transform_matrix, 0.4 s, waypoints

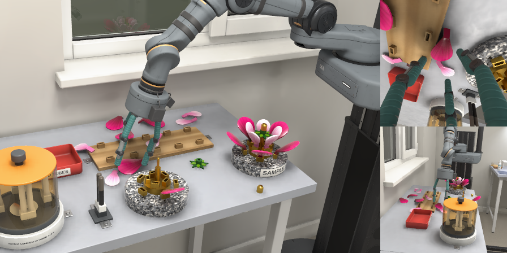R 746 59 53, 27 0 -96, -93 27 -26, 77. Base. Camera 950 1155 746, -28 -84 -47, -96 28 7
matrix: -0.262 -0.927 0.266 0.746 -0.962 0.272 -0.002 0.059 -0.071 -0.257 -0.964 0.053; gripper: 0.077
base: 0.000 0.000 0.000

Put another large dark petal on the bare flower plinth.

matrix: -0.271 -0.928 0.255 0.753 -0.961 0.276 -0.019 0.059 -0.053 -0.250 -0.967 0.026
